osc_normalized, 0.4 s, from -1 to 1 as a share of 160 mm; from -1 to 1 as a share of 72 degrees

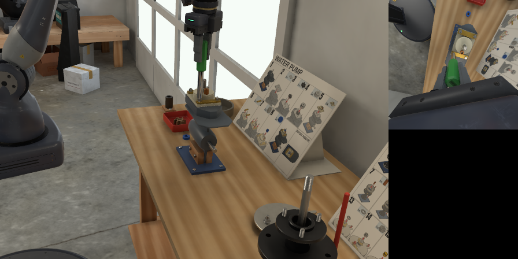R 531 -205 353, -1 0 -100, 93 37 -1, 26. Base. Camera -101 -1210 700, 47 77 -43, 86 -51 4

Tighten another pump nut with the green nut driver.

[-0.001, -0.001, -0.039, 0.000, 0.000, -0.013, 1.00, 0.000, 0.000, 0.000]
